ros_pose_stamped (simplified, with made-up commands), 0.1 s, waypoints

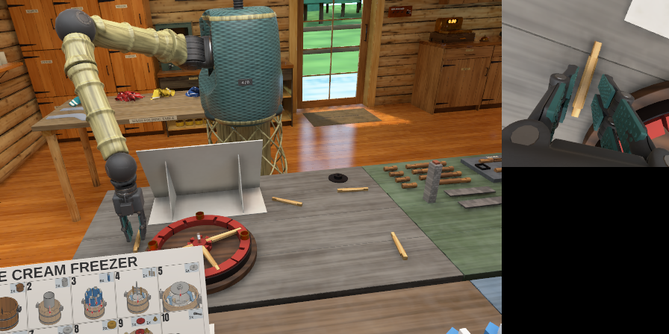R 732 -418 40, 0 0 -100, -5 100 0, 30. Base. Camera 1705 -115 696, -90 7 -43, 10 99 -5
pose: {position: {x: 0.7318, y: -0.4180, z: 0.0399}, orientation: {x: 0.026, y: -1.000, z: 0.000, w: 0.002}}
gripper: {position: 0.0302}
base: {forward: 0.0000, left: 0.0000, turn_left: 0.000}

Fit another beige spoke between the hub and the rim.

pose: {position: {x: 0.7323, y: -0.4175, z: 0.0357}, orientation: {x: 0.026, y: -1.000, z: 0.000, w: 0.002}}
base: {forward: 0.0001, left: 0.0000, turn_left: 0.001}
